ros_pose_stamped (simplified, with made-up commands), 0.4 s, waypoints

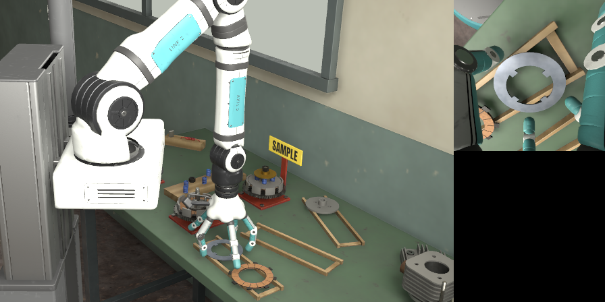R 321 192 28, 0 0 -100, 86 51 0, 107, tips 0 -62 147, 107 -35 134, 36 50 146, -36 50 147, -111 -36 131. Base. Camera 229 -1237 904, 6 92 -39, 100 -5 4
pose: {position: {x: 0.3209, y: 0.1922, z: 0.0278}, orientation: {x: -0.495, y: -0.869, z: 0.001, w: 0.000}}
gripper: {position: 0.1073}
thumb: {thumb_x: 0.0000, thumb_y: -0.0618, thumb_z: 0.1466}
index: {index_x: 0.1075, index_y: -0.0351, index_z: 0.1340}
middle: {middle_x: 0.0364, middle_y: 0.0497, middle_z: 0.1464}
ring: {ring_x: -0.0363, ring_y: 0.0496, ring_z: 0.1467}
little: {little_x: -0.1114, little_y: -0.0363, little_z: 0.1305}
base: {forward: 0.0000, left: 0.0000, turn_left: 0.000}

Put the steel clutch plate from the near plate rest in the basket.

pose: {position: {x: 0.3208, y: 0.1923, z: 0.0184}, orientation: {x: -0.495, y: -0.869, z: 0.000, w: 0.001}}
gripper: {position: 0.1075}
thumb: {thumb_x: 0.0000, thumb_y: -0.0620, thumb_z: 0.1466}
index: {index_x: 0.1103, index_y: -0.0361, index_z: 0.1313}
middle: {middle_x: 0.0367, middle_y: 0.0500, middle_z: 0.1464}
ring: {ring_x: -0.0361, ring_y: 0.0491, ring_z: 0.1467}
little: {little_x: -0.1139, little_y: -0.0369, little_z: 0.1278}
base: {forward: -0.0002, left: 0.0000, turn_left: 0.000}
